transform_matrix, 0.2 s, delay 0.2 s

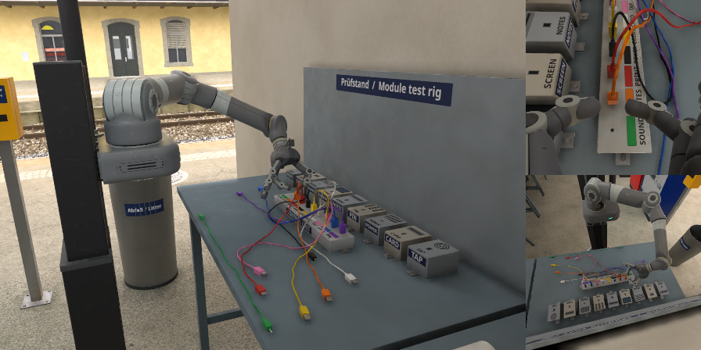R 604 138 75, -4 -71 -70, -100 7 -2, 29, tips 0 -28 158, 30 113 166, 0 25 160, -30 112 167. Base. Camera -35 -1163 554, 35 89 -28, 93 -38 -3
matrix: -0.062 -0.997 -0.041 0.604 -0.697 0.073 -0.713 0.138 0.714 -0.015 -0.700 0.075; gripper: 0.029; thumb: 0.000 -0.028 0.158; index: 0.030 0.113 0.166; middle: 0.000 0.025 0.160; ring: -0.030 0.112 0.167
base: 0.000 0.000 0.000

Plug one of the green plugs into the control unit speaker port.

matrix: -0.262 -0.941 0.212 0.604 -0.841 0.115 -0.529 0.152 0.474 -0.317 -0.822 0.122; gripper: 0.028; thumb: 0.000 -0.027 0.158; index: 0.030 0.124 0.158; ring: -0.030 0.124 0.158
